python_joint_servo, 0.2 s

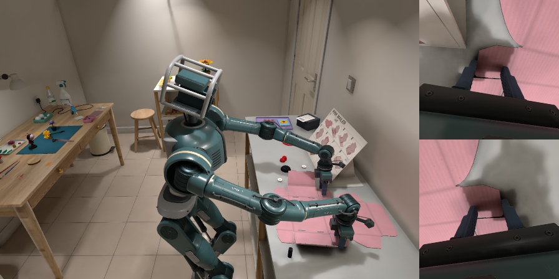R joints 75 15 -82 39 82 -77 22, 633 -170 21, 5 10 -99, 1 -100 -10, 46. L joints 76 12 -84 39 83 -76 26, 632 140 21, 5 -10 -99, 0 -100 10, 46. Torso joints 378. Base. Camera 277 -982 935, -16 86 -49, 99 15 -5
right.servo_j([1.312, 0.268, -1.438, 0.685, 1.436, -1.337, 0.390])
right.gripper.move(0.046)
left.servo_j([1.321, 0.213, -1.467, 0.676, 1.444, -1.323, 0.456])
left.gripper.move(0.046)
torso.move(0.378)
base.move(0.000, 0.000, 0.000)

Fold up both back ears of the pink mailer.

right.servo_j([1.321, 0.286, -1.417, 0.721, 1.451, -1.347, 0.401])
right.gripper.move(0.045)
left.servo_j([1.330, 0.238, -1.445, 0.724, 1.460, -1.329, 0.463])
left.gripper.move(0.045)
